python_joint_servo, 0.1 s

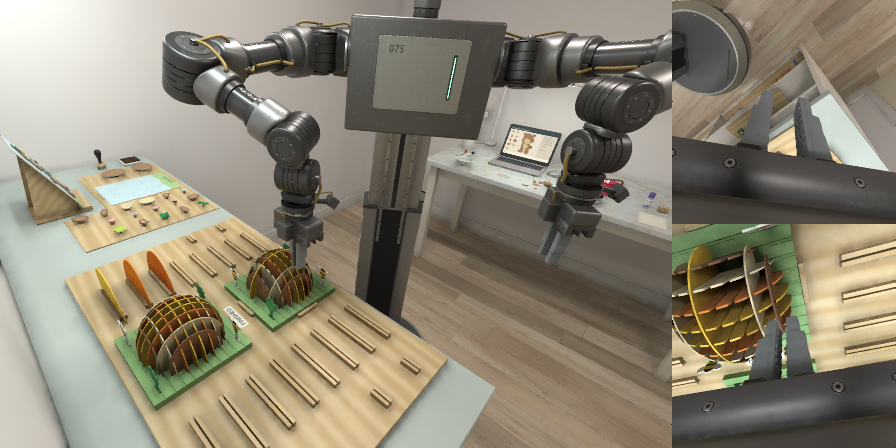R joints 88 33 -115 113 -66 -12 25, 444 -235 146, 0 0 -100, 61 80 0, 7. L joints 103 39 -116 119 -70 1 78, 455 273 243, 0 0 -100, 100 0 0, 22. Torso joints 915. Base. Camera 1064 -98 613, -86 -8 -50, -12 99 5
right.servo_j([1.543, 0.581, -2.010, 1.978, -1.155, -0.201, 0.440])
right.gripper.move(0.007)
left.servo_j([1.805, 0.685, -2.027, 2.077, -1.216, 0.014, 1.356])
left.gripper.move(0.022)
torso.move(0.915)
base.move(0.000, 0.000, 0.000)

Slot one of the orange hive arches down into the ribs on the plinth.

right.servo_j([1.578, 0.682, -2.004, 2.021, -1.175, -0.180, 0.541])
right.gripper.move(0.022)
left.servo_j([1.802, 0.680, -2.027, 2.074, -1.216, 0.012, 1.358])
torso.move(0.916)
